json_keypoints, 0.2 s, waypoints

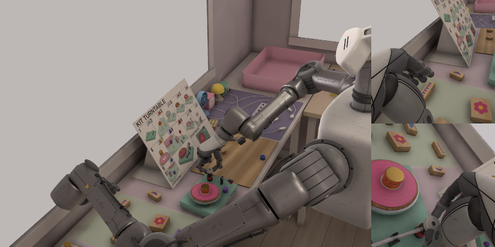R 591 -89 76, -1 0 -100, 67 74 -1, 9, tips 17 33 122, 18 69 123, 7 49 68, -11 46 60. L 676 313 166, -29 -42 -86, -74 67 -7, 104, tips 9 10 133, 25 -112 135, 7 -113 135, -11 -113 131. Base. Camera -202 1037 1114, 53 -67 -51, -80 -60 -5
{"right": {"points": [592.0, -88.9, 195.9, 581.2, -100.0, 76.0, 600.9, -78.2, 75.8], "thumb": [16.9, 33.2, 121.8], "index": [18.1, 68.6, 123.3], "middle": [6.9, 49.1, 67.6], "ring": [-10.7, 46.4, 59.9]}, "left": {"points": [711.2, 362.6, 269.7, 630.5, 354.3, 161.8, 721.6, 271.1, 171.0], "thumb": [8.8, 9.9, 133.1], "index": [24.9, -112.5, 134.8], "middle": [6.5, -112.5, 135.3], "ring": [-11.4, -113.3, 131.3]}, "base": [0.0, 0.0, 0.000]}

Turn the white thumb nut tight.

{"right": {"points": [590.3, -88.6, 196.4, 580.2, -97.0, 76.4, 601.4, -80.3, 76.5], "thumb": [16.8, 33.7, 121.8], "index": [18.1, 68.1, 123.3], "middle": [6.9, 49.2, 67.6], "ring": [-10.7, 46.2, 60.2]}, "left": {"points": [710.9, 363.0, 269.8, 630.2, 354.7, 161.9, 721.3, 271.5, 171.1]}}
